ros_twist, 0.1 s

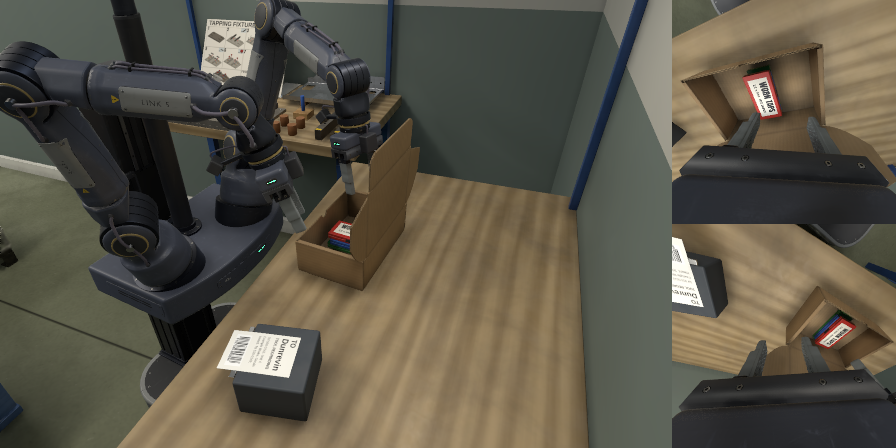R 429 -115 1033, 30 15 -94, -56 83 -5, 50. L 448 115 992, 17 -5 -98, 30 95 0, 68. Base. Camera 809 -653 1471, -40 72 -57, 88 47 -3

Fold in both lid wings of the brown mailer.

right_twist: {linear: {x: 0.075, y: 0.025, z: 0.076}, angular: {x: -0.15, y: 0.17, z: 1.14}}
right_gripper: {position: 0.050}
left_twist: {linear: {x: 0.010, y: 0.228, z: 0.146}, angular: {x: -0.01, y: 0.04, z: -1.48}}
left_gripper: {position: 0.062}
cmd_vel: {linear: {x: 0.000, y: 0.000}, angular: {z: 0.00}}
